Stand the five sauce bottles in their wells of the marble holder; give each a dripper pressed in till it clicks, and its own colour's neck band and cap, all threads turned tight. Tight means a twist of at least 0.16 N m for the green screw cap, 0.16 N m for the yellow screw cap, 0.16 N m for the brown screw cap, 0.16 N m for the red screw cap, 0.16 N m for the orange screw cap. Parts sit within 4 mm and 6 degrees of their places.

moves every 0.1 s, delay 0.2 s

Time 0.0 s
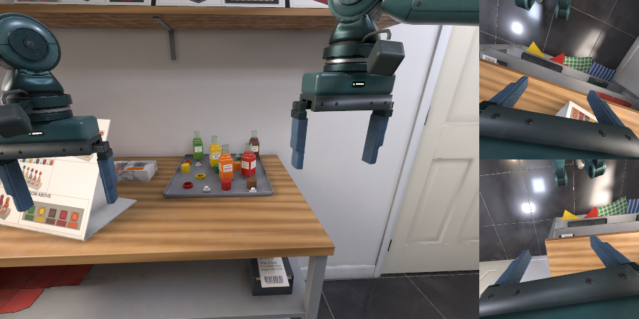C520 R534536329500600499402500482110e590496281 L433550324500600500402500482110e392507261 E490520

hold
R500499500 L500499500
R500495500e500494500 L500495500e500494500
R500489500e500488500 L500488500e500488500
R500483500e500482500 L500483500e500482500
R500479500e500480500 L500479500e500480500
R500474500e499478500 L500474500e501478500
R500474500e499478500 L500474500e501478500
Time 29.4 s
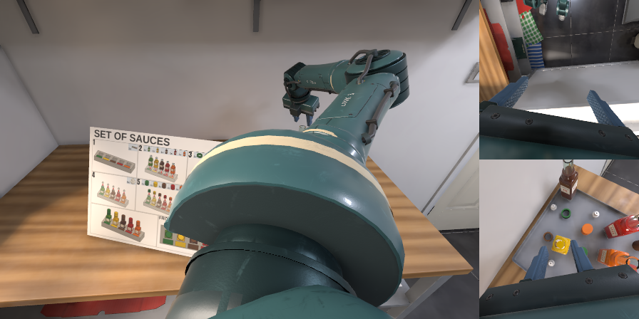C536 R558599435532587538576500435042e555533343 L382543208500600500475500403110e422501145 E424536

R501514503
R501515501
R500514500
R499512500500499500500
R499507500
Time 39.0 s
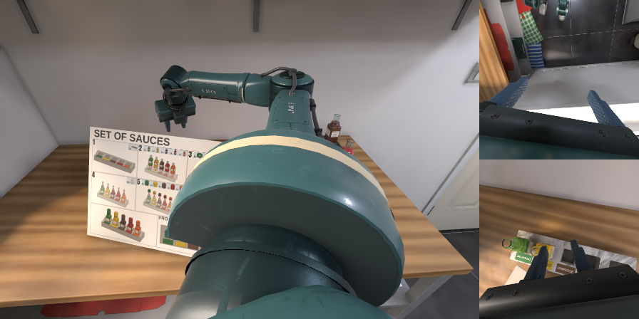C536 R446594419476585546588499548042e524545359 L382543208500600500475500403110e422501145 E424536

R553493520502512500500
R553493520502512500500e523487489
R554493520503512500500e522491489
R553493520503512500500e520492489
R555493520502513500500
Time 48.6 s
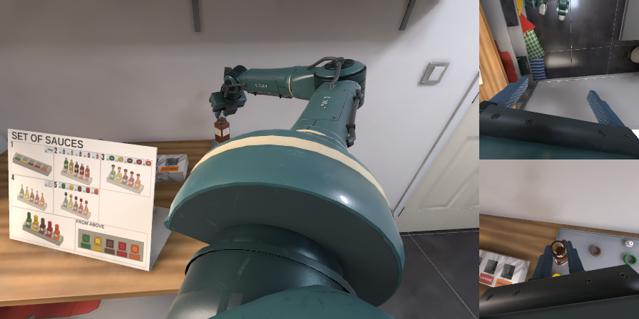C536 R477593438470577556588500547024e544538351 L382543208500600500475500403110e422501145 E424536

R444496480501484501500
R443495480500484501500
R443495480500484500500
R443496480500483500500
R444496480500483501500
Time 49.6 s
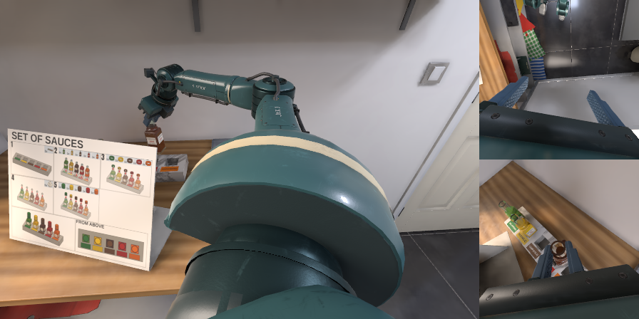C536 R419590418444577530547499588024e515548361 L382543208500600500475500403110e422501145 E424536

R461508484500488500500
R476512490500492500500
R490514496
R499509500
hold
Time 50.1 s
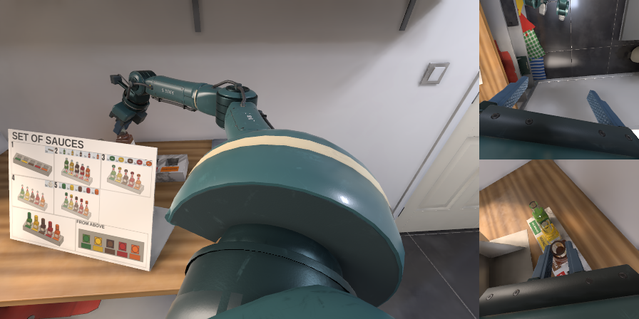C536 R399594410438577517527500596024e496552360 L382543208500600500475500403110e423501145 E424536

hold
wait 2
R500499500
R498501500
R496502499
R495503499
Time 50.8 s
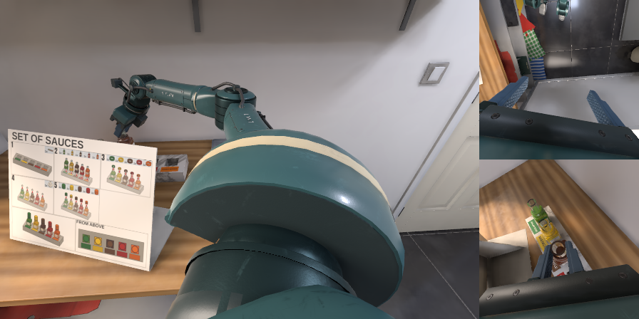C536 R398596410438577518528500596024e496553360 L382543208500600500475500403110e422501145 E424536

R497503500
R499504500
R500504500
R500504500
R500504500
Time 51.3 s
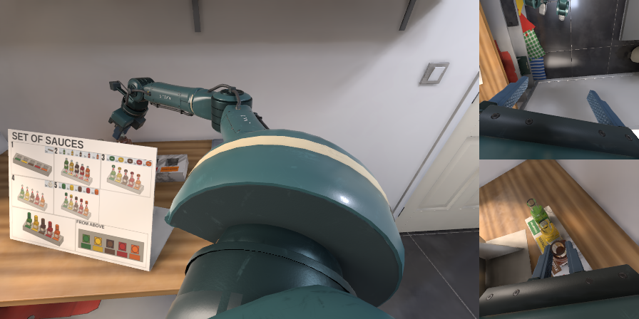C536 R397598410438577518527500596024e494554360 L382543208500600500475500403110e422501145 E424536

R500505499
R501505500
R501505500
R501504500
R500504499
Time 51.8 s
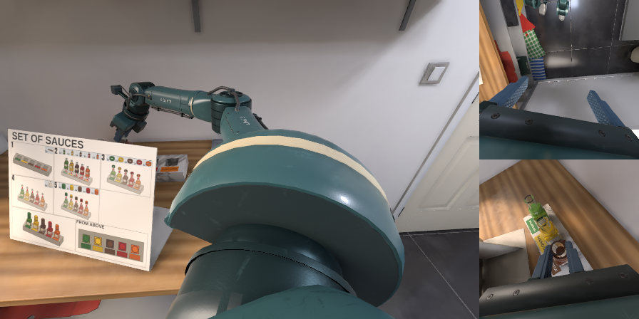C536 R397601410438577518528500596024e494555360 L382543208500600500475500403110e422501145 E424536

R500504499
R500505500
R500505500
R500505500
R501505500
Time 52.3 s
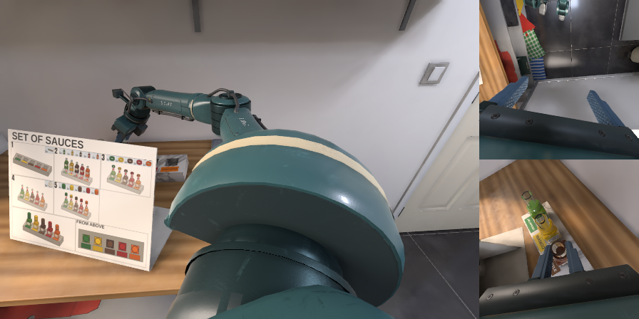C536 R397604410438577517527500596024e493555359 L382543208500600500475500403110e422501145 E424536

R501505500
R501504500
R500504500
R500503500
hold
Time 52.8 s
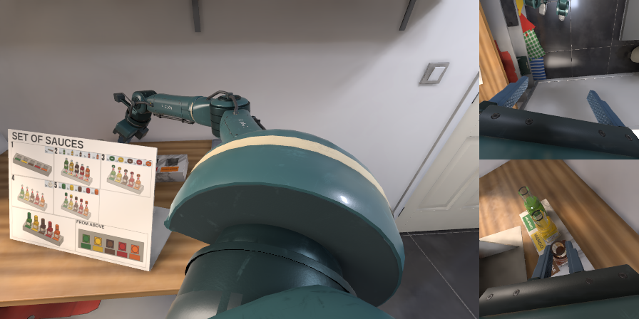C536 R397607410438577517527500596024e493557359 L382543208500600500475500403110e422501145 E424536

hold
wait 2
R500500500500500500518
hold
hold
R500500500
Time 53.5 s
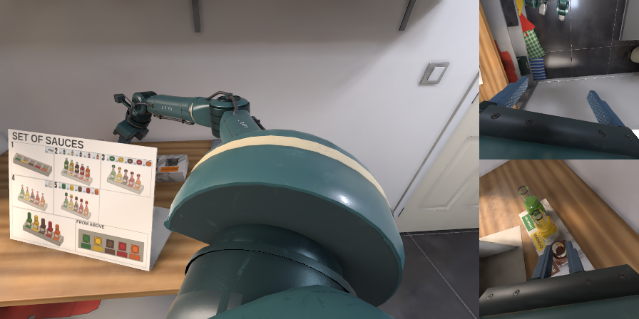C536 R397607410438577518527500596026e493557359 L382543208500600500475500403110e422501145 E424536

R500498500
R500490500
R501480500500501500500
R505477500498503499500
R512480499496506498500
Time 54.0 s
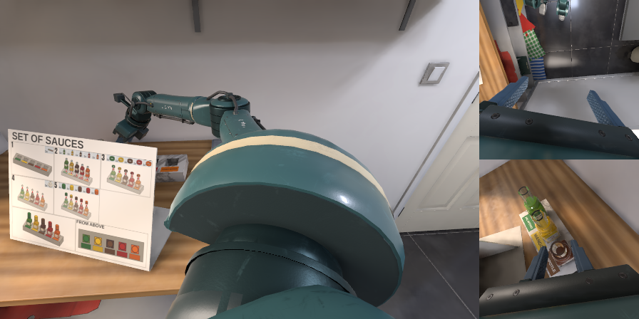C536 R397606410438577518527500596042e493556359 L382543208500600500475500403110e422501145 E424536

R526486499494511496500
R541492499491516495500
R553497500489520494500
R558500499489523493500
R559502499489524493500
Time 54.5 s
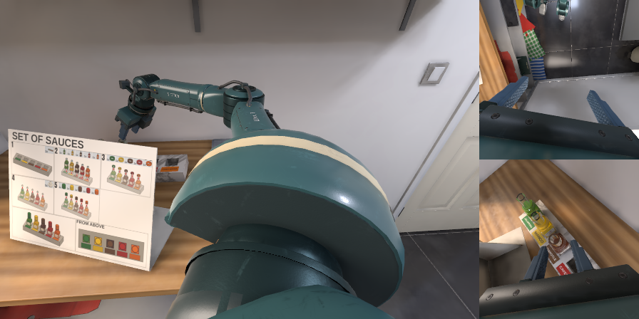C536 R407597410445581520542506590042e502551361 L382543208500600500475500403110e422501145 E424536

R559503498490525493500
R561503499491525493500
R561503498492525494500
R560502499493526494500e535492492
R561503498494527494500
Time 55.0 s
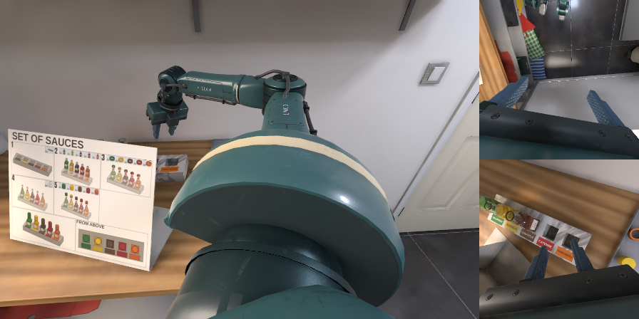C536 R437598409465590525577513562042e523546360 L382543208500600500475500403110e422501145 E424536

R559502498495526494500
R561502499496526494500
R560501499498527494500
R561501498499527494500
R560501498500527495500e526492484
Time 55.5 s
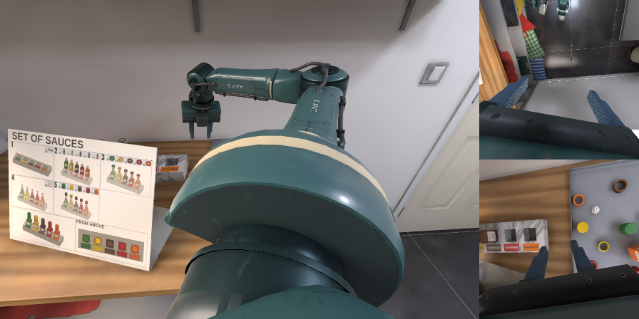C536 R469598409487595528598508519042e540540354 L382543208500600500475500403110e422501145 E424536

R560501499501527495500e524493484
R559501498502527495500e523493483
R560501498503526494500
R560501498505526495500
R561500498506526495500
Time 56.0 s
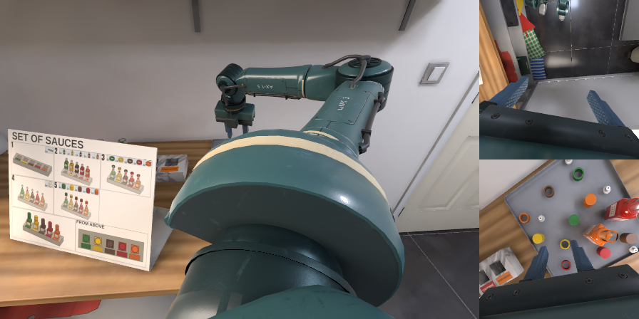C536 R500599408510595530596499471042e553536346 L382543208500600500475500403110e422501145 E424536

R561500498507526495500
R559499499507525495500e514493484
R552500498507522496500e512496486
R542500498507518497500e510497488
R524500499504511497500e505498494
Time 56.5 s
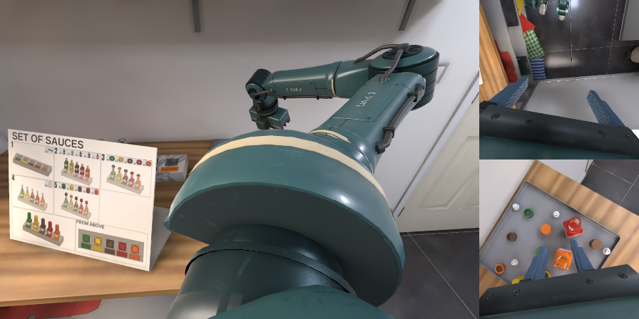C536 R531599407532590530572497431042e562530337 L382543208500600500475500403110e422501145 E424536

R509500500
hold
hold
hold
hold
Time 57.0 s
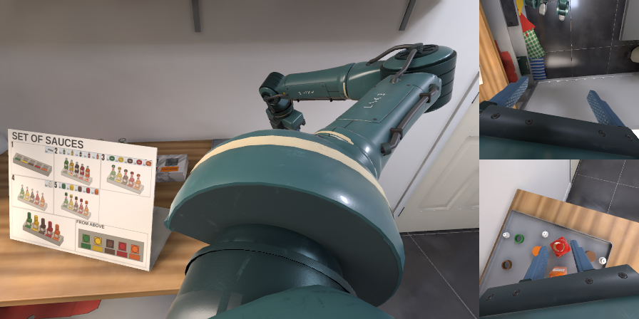C536 R543599406541586529559499419042e564529334 L382543208500600500475500403110e422501145 E424536

R501504503
R502508506
R503511506
R502513504
R500514502
R500514501
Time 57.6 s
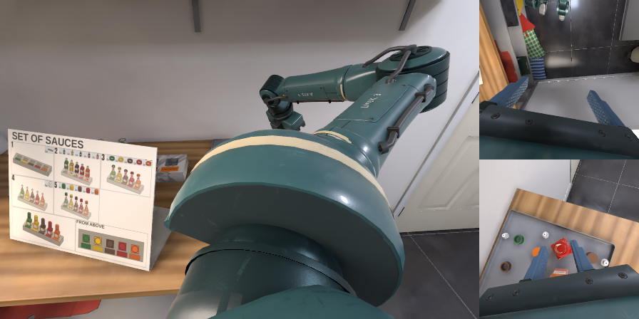C536 R543602408541586529559499419042e563530335 L382543208500600500475500403110e422501145 E424536

R500513500
R500511500
R499507500
hold
R500500500
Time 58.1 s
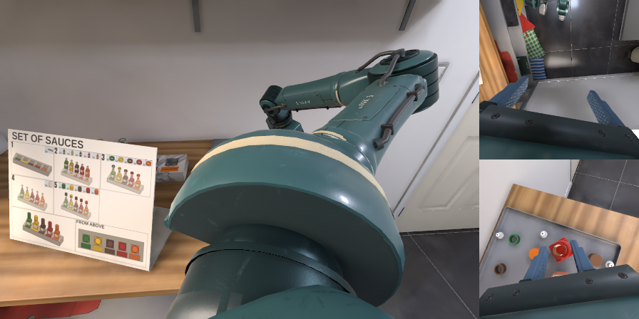C536 R543608409541586529559499419042e562532337 L382543208500600500475500403110e422501145 E424536

R500500500501500500474
hold
R500500500500500500500
hold
hold
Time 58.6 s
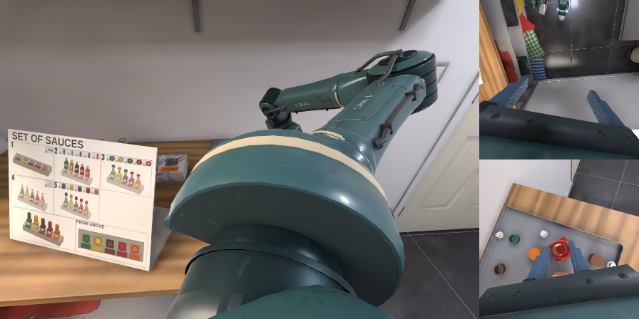C536 R543609409541586530559500419030e562532337 L382543208500600500475500403110e422501145 E424536

R500500500
hold
R500500500500500501490
hold
hold
hold
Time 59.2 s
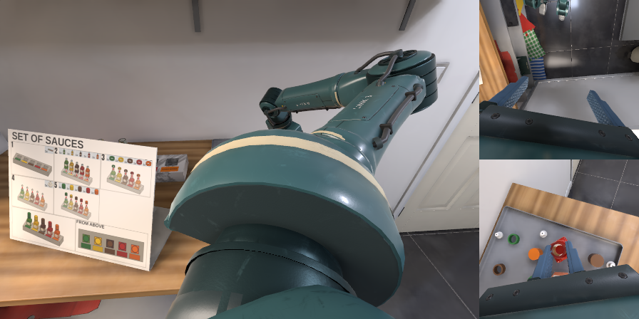C536 R543609409541587529559500419024e562532337 L382543208500600500475500403110e422501145 E424536

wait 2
R500490500
R499479500500499500500
R498469502498496500500e505495493
R493466506496491501500e503497496
R485468516494485502500
R476473526493480502500
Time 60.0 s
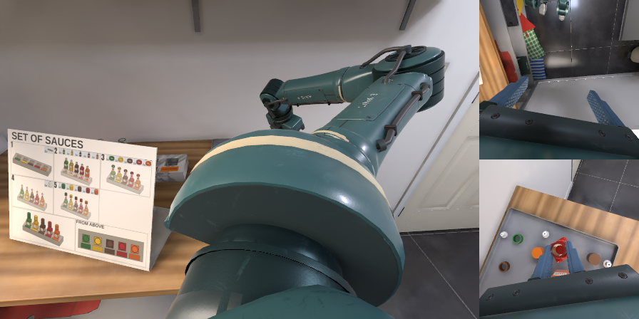C536 R543602409540587529561499421024e563530335 L382543208500600500475500403110e422501145 E424536

R467481534492477502500
R462487537492476503500
R456491534493475503500e469514527
R452493528494474503500e468516525
R447494520495474503500
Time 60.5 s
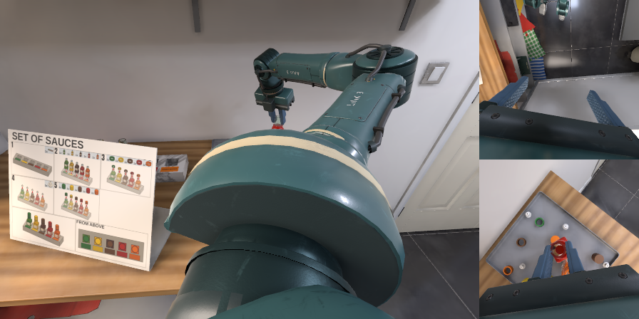C536 R530590422525593528584493447024e555532343 L382543208500600500475500403110e422501145 E424536

R445495514495475504500
R444497508497475504500
R443498503497474504500
R442498499498474504500
R442499496499474504500
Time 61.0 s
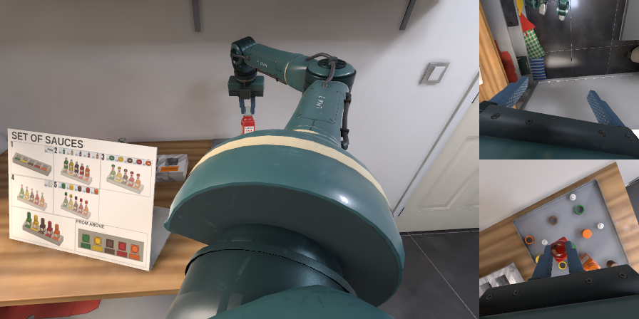C536 R503587432507596526599496490024e538538354 L382543208500600500475500403110e422501145 E424536

R442500493500474504500
R444500490501474505500
R444500487502474505500
R444500485502474505500
R444500483503475505500
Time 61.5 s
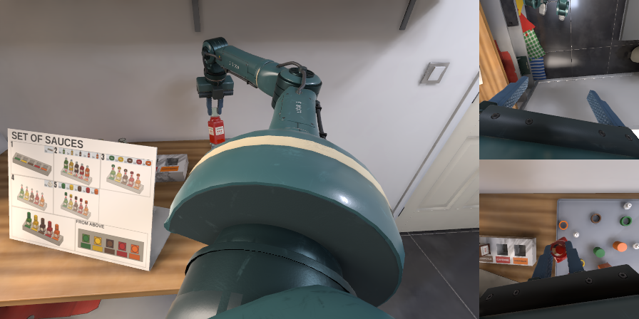C536 R473588430488597523593503537024e526543359 L382543208500600500475500403110e422501145 E424536

R446501482504475505500
R446501481505475506500
R446501480505475506500
R446502480506476506500e479505502
R447503481507476506500e478504501
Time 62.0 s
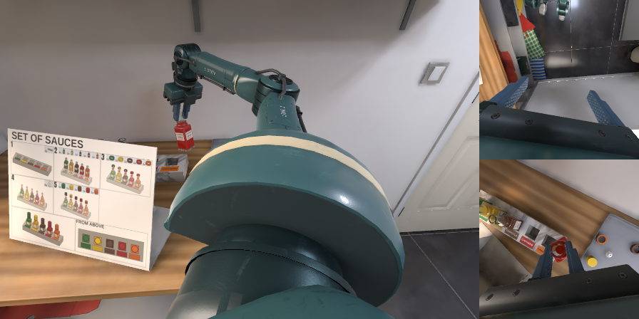C536 R444588422470593519566506575024e516547361 L382543208500600500475500403110e422501145 E424536

R454506483508478506500
R463511486507482505500
R478514492504489503500
R492514497
R500509500501499500500
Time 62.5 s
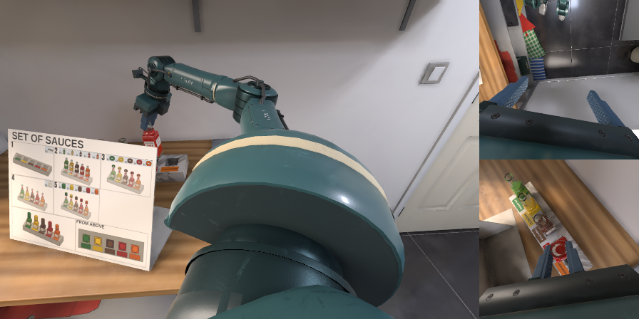C536 R419592412454587514531501595024e505551361 L382543208500600500475500403110e422501145 E424536

R501503500
R501499500500500500500
hold
R500499500
R499500499
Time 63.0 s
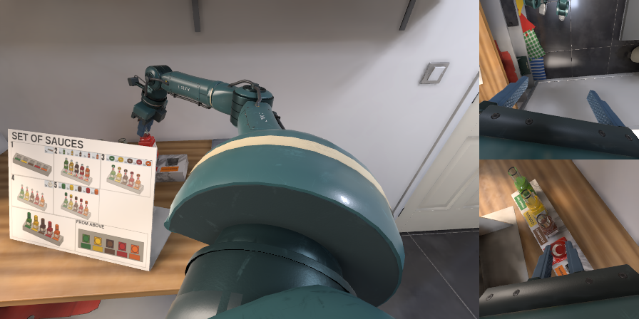C536 R417596412452587514527500596024e504552361 L382543208500600500475500403110e422501145 E424536

R497502498
R497503498
R498504499
R500504499
R500505499
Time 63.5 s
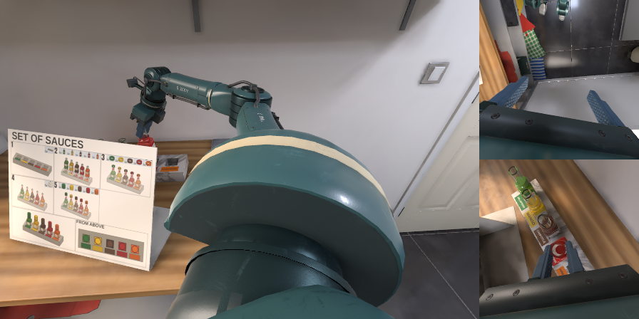C536 R416597411452587513527500596024e504552361 L382543208500600500475500403110e422501145 E424536

R500505500
R500505500
R500505500
R501505500
R501504500
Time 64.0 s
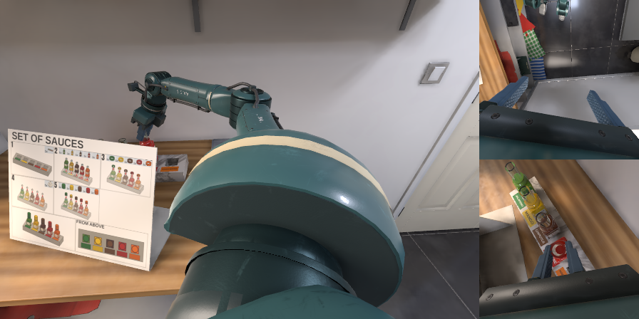C536 R416601411452587513527500596024e504553361 L382543208500600500475500403110e422501145 E424536

R501504499
R500505499
R500505500
R500505500
R501504500
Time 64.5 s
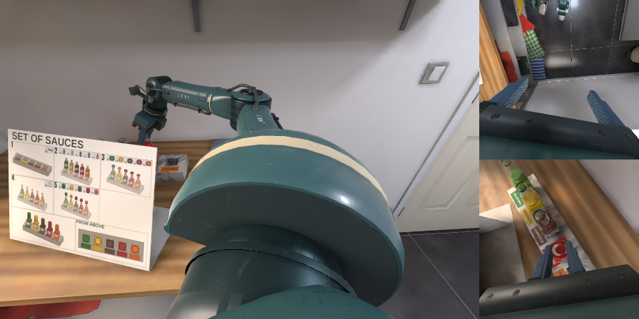C536 R416604411452587513527500596024e504554361 L382543208500600500475500403110e422501145 E424536

R501504500
R501504500
R500505500
R500505499
R501504499
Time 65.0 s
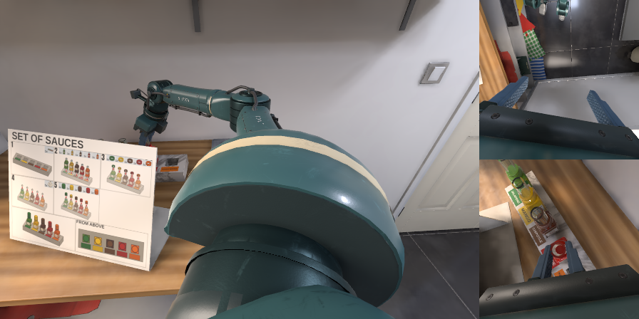C536 R416606411452587513527500596024e504555361 L382543208500600500475500403110e422501145 E424536

R501501500
hold
hold
R500501500500500500518
hold
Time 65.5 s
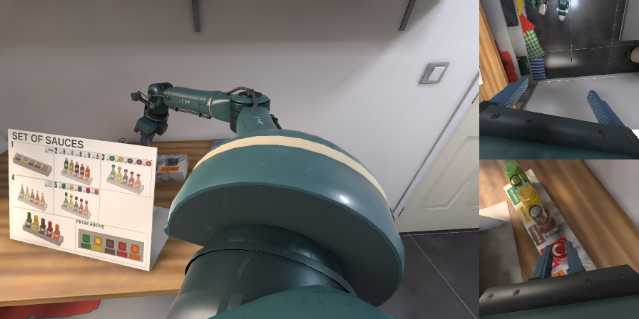C536 R416608411452587513527500596024e503555361 L382543208500600500475500403110e422501145 E424536

hold
hold
hold
hold
R500496500
R500487500
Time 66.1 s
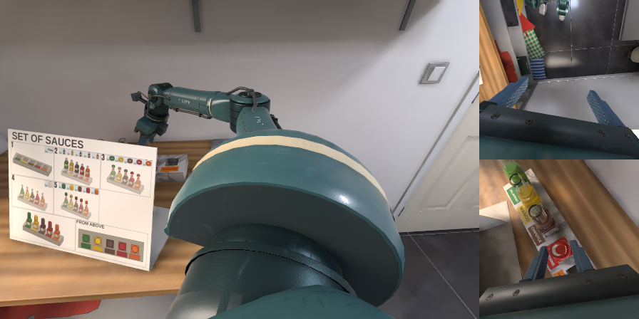C536 R416608411452587513527500596042e503555361 L382543208500600500475500403110e422501145 E424536

R502479500500501500500
R506477499499504499500
R515481498496509498500
R529488496494516496500
R543494495492521495500
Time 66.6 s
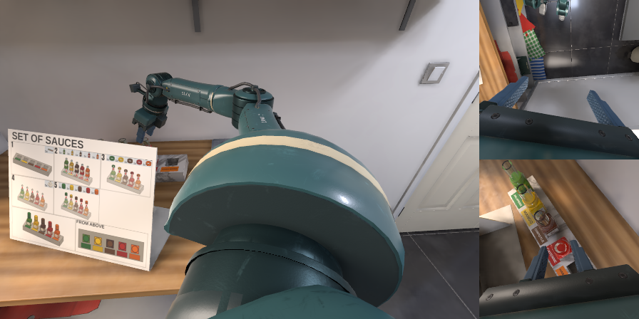C536 R417600411453587514531501595042e505553361 L382543208500600500475500403110e422501145 E424536

R553498493491526495500
R557500493491529495500
R559501493492530494500
R559502493493530494500
R559502492494530495500e537482487
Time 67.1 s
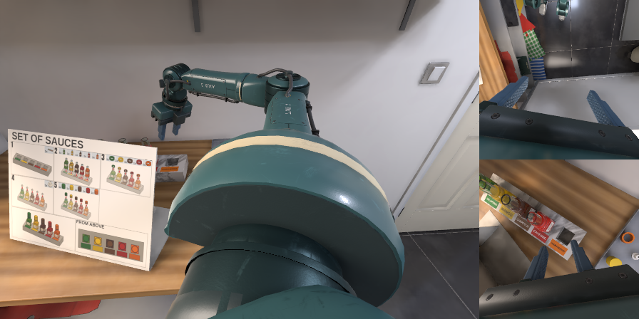C536 R442598408468593519568508573042e522546360 L382543208500600500475500403110e422501145 E424536

R559502492495531496500
R559502493496531496500
R560502493497531495500
R559501492498531496500
R559501492500531496500e526482480
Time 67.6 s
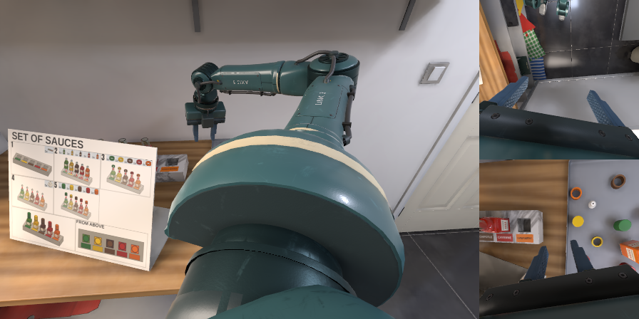C536 R472599404488596523597506525042e541535353 L382543208500600500475500403110e422501145 E424536

R558501493501530496500e525485479
R559501493502531497500e523485478
R559501493504531497500e521484477
R556501493505529497500e517485479
R547500493504524497500e513488483
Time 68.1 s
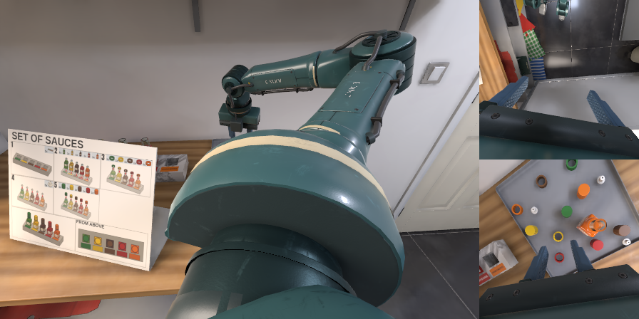C536 R503599400508596527595500470042e554526342 L382543208500600500475500403110e422501145 E424536

R535500495503518498500
R518500498502510499500
hold
hold
hold
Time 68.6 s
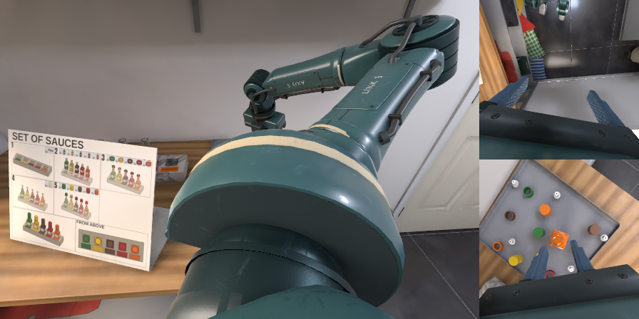C536 R521599398520594528581500441042e561521334 L382543208500600500475500403110e422501145 E424536

hold
R501503505
R503507510
R503510510
R502512508
R501514504
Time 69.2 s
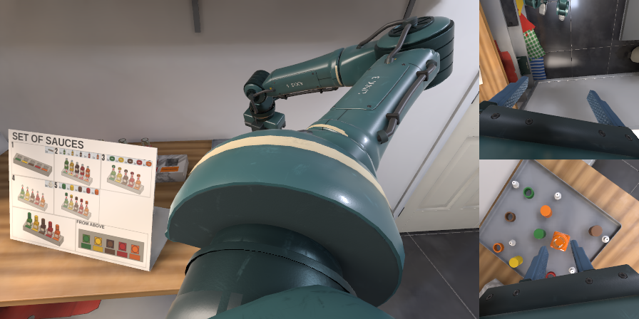C536 R521601400520594528581500441042e560521335 L382543208500600500475500403110e422501145 E424536

R501515501
R500515500
R500513500
R500508500
hold
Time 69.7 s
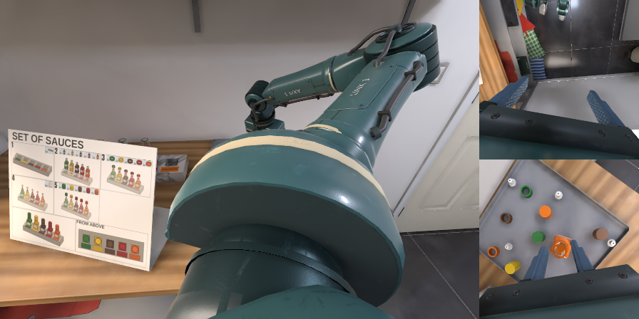C536 R522608402520594528581500442042e558523338 L382543208500600500475500403110e422501145 E424536

hold
R500500500500500500475
hold
hold
hold
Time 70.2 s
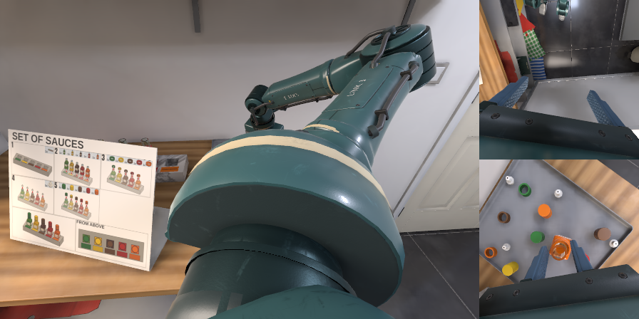C536 R522610402520594528581500441036e558524338 L382543208500600500475500403110e422501145 E424536

hold
hold
hold
R500500500500500500490
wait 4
R500489500
R499479500
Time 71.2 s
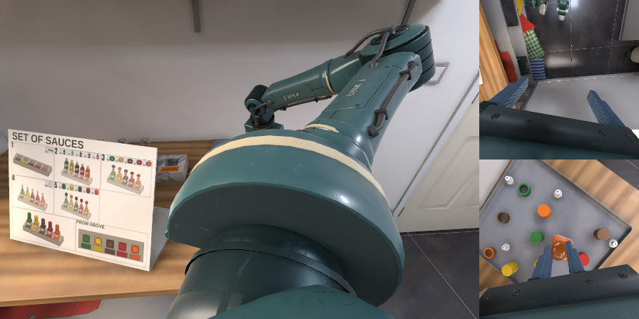C536 R522610402521594528581499441025e557524339 L382543208500600500475500403110e422501145 E424536

R496474501500498500500e505497494
R489477501500494500500
R476482504500489500500
R465486506501485500500
R457490507501483500500
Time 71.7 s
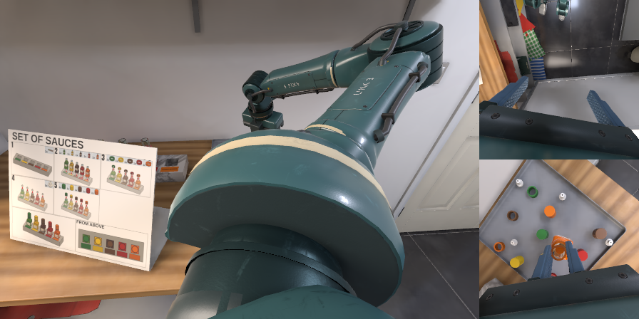C536 R519600402519594528584499446025e559522337 L382543208500600500475500403110e422501145 E424536

R455492506500482500500
R453494506500481500500e483513518
R452494507500481501500e482515518
R453494507500481501500e481515517
R453494506500481500500
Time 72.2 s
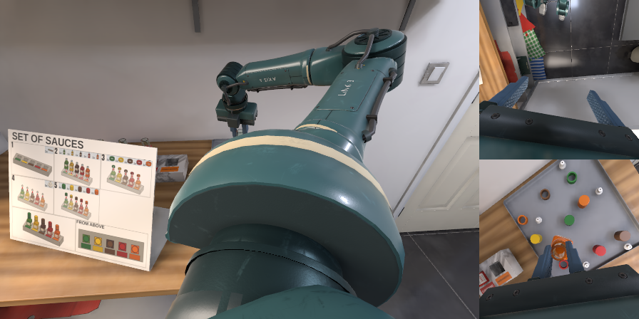C536 R497596405509594533597499475025e552526344 L382543208500600500475500403110e422501145 E424536

R453495506501481500500
R453495506501481500500
R453494506500481500500
R453494506500481500500
R453495506500481501500
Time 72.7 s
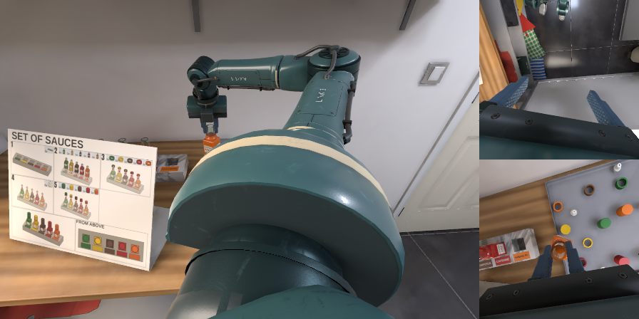C536 R472593409497594534600499510025e540533353 L382543208500600500475500403110e422501145 E424536

R453495506500481501500
R453496506500481500500
R454498505501481500500
R459502504501483501500
R468505504501486501500
